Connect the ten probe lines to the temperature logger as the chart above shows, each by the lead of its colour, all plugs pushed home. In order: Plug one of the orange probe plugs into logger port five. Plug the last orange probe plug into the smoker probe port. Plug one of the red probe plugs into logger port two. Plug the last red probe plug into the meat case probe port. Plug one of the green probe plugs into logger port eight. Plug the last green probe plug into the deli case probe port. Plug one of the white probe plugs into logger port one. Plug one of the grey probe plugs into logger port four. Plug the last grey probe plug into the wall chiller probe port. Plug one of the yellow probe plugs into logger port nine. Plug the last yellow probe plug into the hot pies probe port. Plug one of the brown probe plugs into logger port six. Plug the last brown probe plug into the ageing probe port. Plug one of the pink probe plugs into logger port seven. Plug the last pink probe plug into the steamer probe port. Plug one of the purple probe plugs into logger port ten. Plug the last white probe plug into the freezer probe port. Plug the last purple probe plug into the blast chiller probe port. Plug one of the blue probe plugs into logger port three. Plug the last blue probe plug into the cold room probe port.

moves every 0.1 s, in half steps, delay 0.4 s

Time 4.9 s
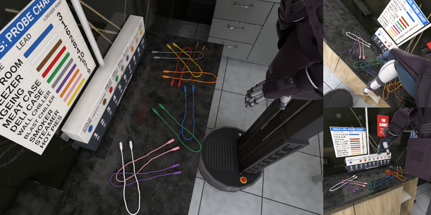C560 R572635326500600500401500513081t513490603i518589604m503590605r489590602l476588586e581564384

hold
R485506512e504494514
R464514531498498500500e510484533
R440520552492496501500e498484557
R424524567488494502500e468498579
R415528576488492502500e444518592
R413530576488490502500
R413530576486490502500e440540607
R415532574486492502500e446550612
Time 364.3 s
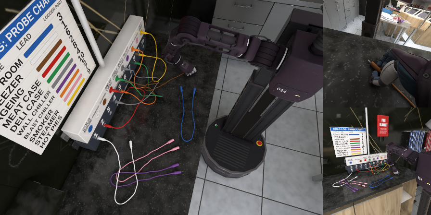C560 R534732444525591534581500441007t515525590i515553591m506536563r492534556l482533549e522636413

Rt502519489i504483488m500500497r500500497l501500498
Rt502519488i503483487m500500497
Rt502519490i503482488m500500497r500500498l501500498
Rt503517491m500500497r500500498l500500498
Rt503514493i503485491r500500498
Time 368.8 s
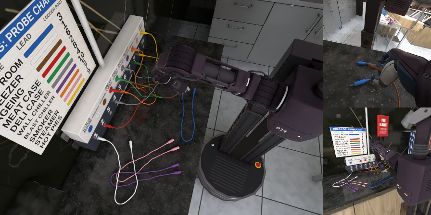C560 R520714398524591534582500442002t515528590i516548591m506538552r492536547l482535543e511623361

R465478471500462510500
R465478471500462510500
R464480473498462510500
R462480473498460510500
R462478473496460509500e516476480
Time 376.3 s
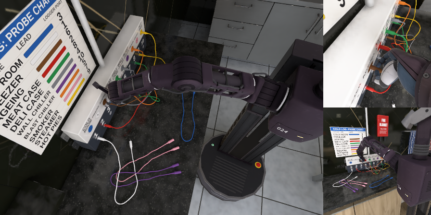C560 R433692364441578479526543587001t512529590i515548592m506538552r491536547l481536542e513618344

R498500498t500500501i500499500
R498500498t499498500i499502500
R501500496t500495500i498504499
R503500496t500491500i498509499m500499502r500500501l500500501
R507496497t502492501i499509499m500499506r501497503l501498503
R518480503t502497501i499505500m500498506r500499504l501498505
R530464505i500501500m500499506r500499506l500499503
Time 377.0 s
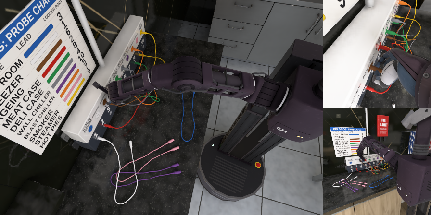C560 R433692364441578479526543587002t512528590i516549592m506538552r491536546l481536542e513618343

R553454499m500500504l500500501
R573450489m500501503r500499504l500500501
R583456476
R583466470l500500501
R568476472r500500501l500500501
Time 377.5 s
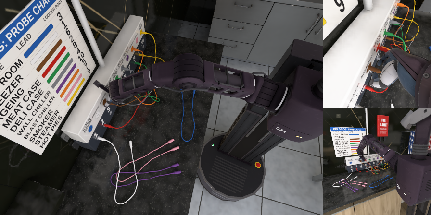C560 R435689365441578479525543587013t514521591i514558592m506536559r491535551l482534547e515614343

R553484477l500500501
R531492487
R513496496l501500501
hold
hold
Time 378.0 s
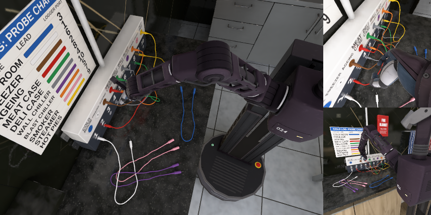C560 R453679360440577479525543587013t514521591i514558591m506537562r491534555l481534548e529598336

R502500498
Rl500499501
hold
hold
B504501500
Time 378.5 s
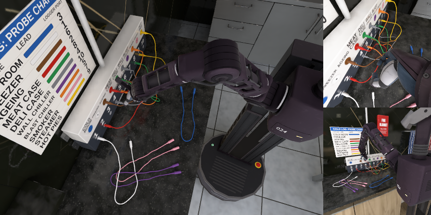C560 R457678358441578479526543587013t514521591i514558591m506537562r492534556l482534549e532595334

B515502500
B531505500
B545507500
B552508499
B550508499
B542507500
B529505500
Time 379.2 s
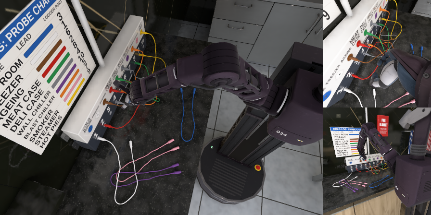C560 R455678352441578478526544586013t514521591i514558591m506537562r492534556l482533550e530595329

hold
hold
hold
hold
hold
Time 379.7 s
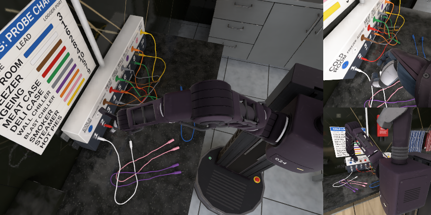C560 R448678329441578479526543587013t514521591i514558591m506537562r492534556l482533550e523595307

hold
hold
hold
R506500501
R526514492500504500500
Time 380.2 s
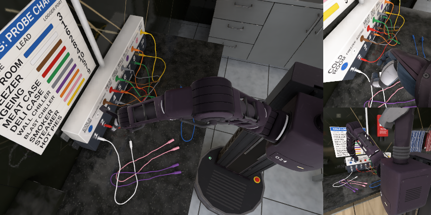C560 R448678331441578479526543587013t514521591i514558591m506537562r492534556l482533550e523595307

R543528485502512498500
R544528483505524497500
R533520486507534497500
R526516490505538495500
R526518492505540495500
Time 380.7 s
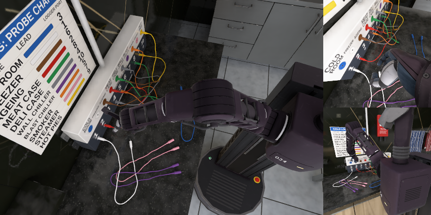C560 R451680330441578480527543586013t514521591i514558591m506537562r492534556l482533550e523595305

R526516492505540495500
R526516490505540493500
R524514488505540493500
R524516490503540492500
R526516492503542492500
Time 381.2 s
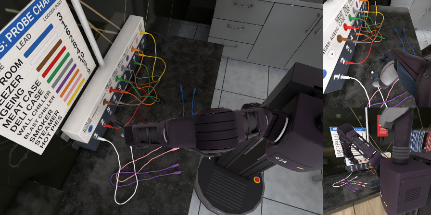C560 R459686328440580502554538576013t514521591i514558591m506537562r492534556l482533550e524601292

R525516494503540492500
R524516492501540492500
R524516492501540492500
R526516492501540492500
R526516492501540492500
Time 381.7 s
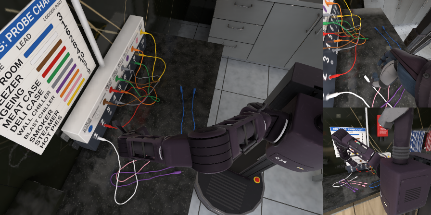C560 R465690326451583526579531553013t514521591i514558591m506537562r492534556l482533550e521609284

R524514492499540492500e477520516
R524516492499540492500
R523516494497540491500
R525516494497540493500
R526514492497540493500
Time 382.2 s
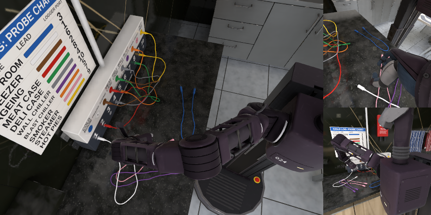C560 R471694325468585541594524522013t514521591i514558591m506537562r492534556l482533550e517616283

R526516492497542491500e476512532
R523516494497542491500e470494566
R523516496495540493500e469480596
R523514494495538495500e473480605
R526514492495540495500e478492591
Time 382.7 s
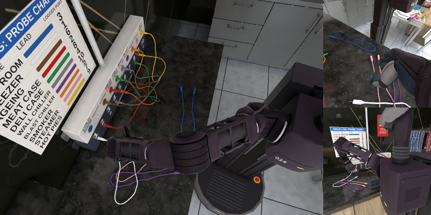C560 R478698323490588547598518487013t514521591i514558591m506537562r492534556l482533550e512621287

R526514492495540495500e483504564
R524516492493540495500
R524516492493540495500
R523516494493540495500
R523516494493540495500
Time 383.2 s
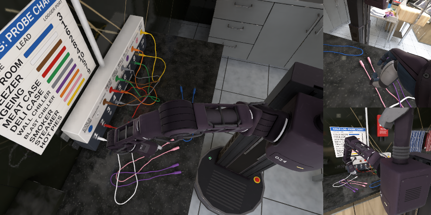C560 R484703321512589544588511453013t514521591i514558591m506537562r492534556l482533550e506618307

R523516494492540497500
R525518494494538497500
R530524493494532497500
R530534491496520499500
R528538493e491518517
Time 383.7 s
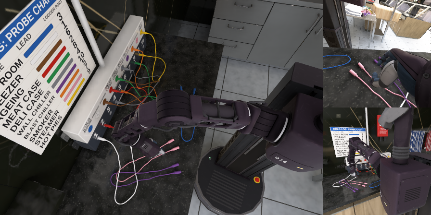C560 R490707319530590531566504425013t514521591i514558591m506537562r492534556l482533550e503619315

R517526495
hold
hold
hold
hold
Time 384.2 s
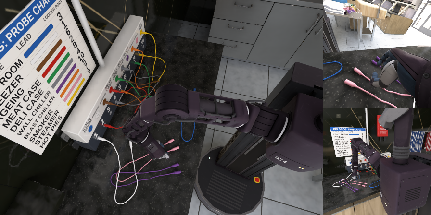C560 R496715317536591522551500414013t514521591i514558591m506537562r492534556l482533550e502621321

R512510526
R521520553
R526534572500502500500
R526544572
R520554550
R512554524
R505544507
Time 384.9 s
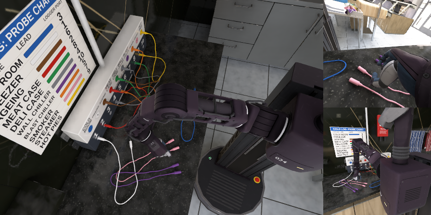C560 R498717322536591522551500414013t514521591i514558591m506537562r492534556l482533550e502622324

R502532500
R500518498
hold
hold
hold
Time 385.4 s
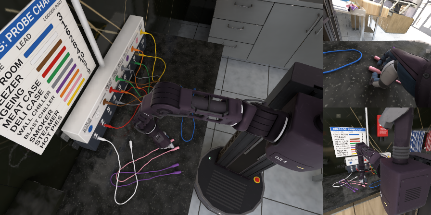C560 R502730333537591521550500414013t514521591i514558591m506537562r492534556l482533550e499632331

hold
Rt500505501i500496501
hold
Rt500504500i500496500
Rt500503500i501495500
hold
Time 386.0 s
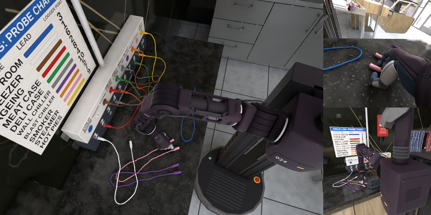C560 R502732333536591522550500414013t514521590i514557591m506537562r492534556l482533550e498634332

Rt499497500i500496500
Rt500506497i501493497m500500499r500500499l500500499
Rt501515492i503486491m500500497r500500497l501500498
Rt502522488i504482487
Rt501515493i503487492m500500497l501501498
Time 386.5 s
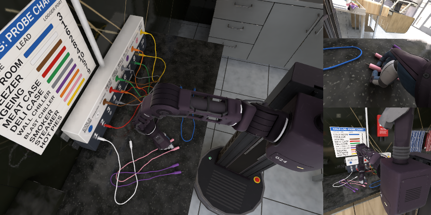C560 R502732333536591522550500414005t516526590i515551591m506537562r492534556l482533550e498634332

Rt501515493i503486492m500500497r500500498l501500498
Rt501517491i503485490r500500498l500500498
Rm500500497r500500498l500500498
Rt502515492i503486491r500500498l500500498
Rt501514493i502487492m500500498r500500498
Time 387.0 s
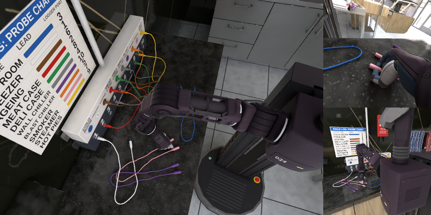C560 R502732333536591521550500414000t515529589i516547590m506537559r492534553l483533548e498634332

R502496498t501512494i502488493m500500498r500500498l500501498
R502482498m500501498r500501498
R502462498t501510495i501490494e508470499
R502442498t501505497i501494497r500501499l500501499e512456490
R504432499t501504498i499495498r500501499e515448484
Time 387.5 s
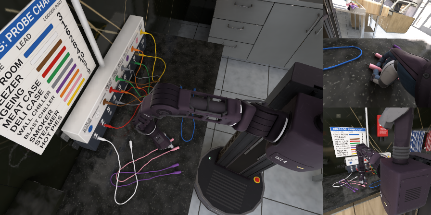C560 R502732333536591521550500414000t515529589i516547590m506537555r492533550l482533545e498634332

R504434499i498495497
R502446498t502507497i500494497r500501499
R502470500t502509496i501492496
Rt501505498i500496498r499501499
hold
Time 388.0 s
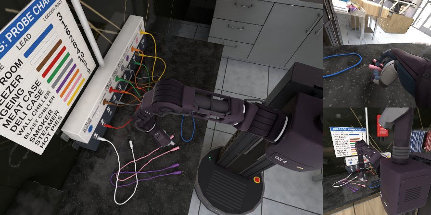C560 R502722333536591521550500414002t515528590i517547591m506538553r492535548l482535543e501625329

hold
hold
B497499500
B488498500
B474496500
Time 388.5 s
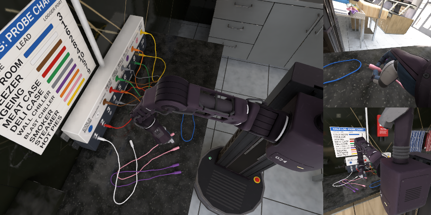C560 R502715333536591521550500414002t515528590i516548591m506538553r491536547l482535543e503620327

B461494500
B450492500
B443491500
B438490500
B438489500
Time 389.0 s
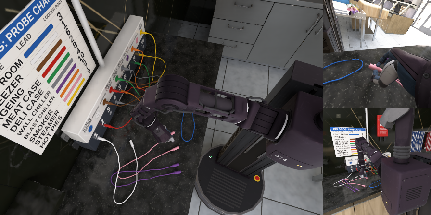C560 R503715336536590522550501414002t515528590i516548591m506538553r491536547l482535543e504620332

B441490500
B447491500
B455493500
B468495500
B481497500
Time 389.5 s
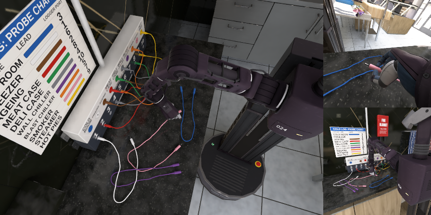C560 R512715366536591521550500414002t515528590i516548591m506538553r491536547l482535543e513620360

hold
hold
hold
hold
hold
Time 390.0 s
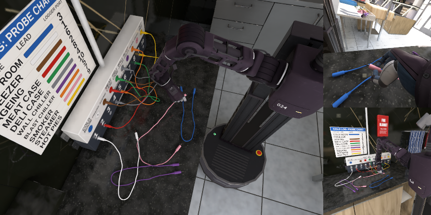C560 R519715386536591521550500414002t515528590i516548591m506538553r491536547l482535543e519620379

hold
hold
hold
R491498519500494500500
R479496539502486502500
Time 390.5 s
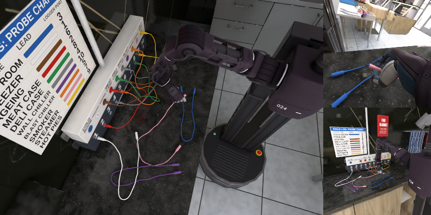C560 R519715385536591521550500414002t515528590i516548591m506538553r491536547l482535543e519620379

R478496543502474502500
R484496532504466503500
R488496524504462503500
R488496522505460505500
R488496524503460505500
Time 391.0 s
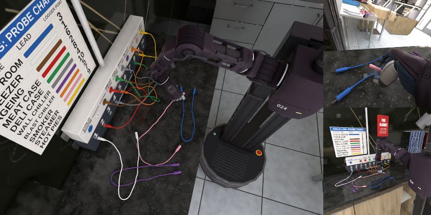C560 R516714389535591523554501416002t515528590i516548591m506538553r491536547l482535543e519621380

R488496524503460505500
R489496527503458505500
R490498525503458505500e501496492
R488496524501460504500e503494494
R488496524501460506500
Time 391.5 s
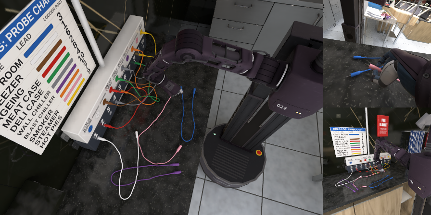C560 R512714397523591535578505438002t515528590i516548591m506538553r491536547l482535543e518622377

R489496527501460506500
R490496525501460504500t501506498i501494498
R488496524501460504500
R488498524501460506500
R486498524499460506500
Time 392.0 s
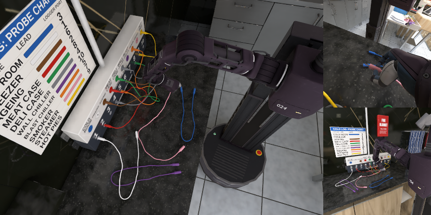C560 R507713404505591541595509469002t516528590i516548591m506538553r491536547l482535543e519620373

R484498523499460504500
R482498521499460504500
R480500519499460506500
R479500517499460506500e503494505
R477502516499460506500
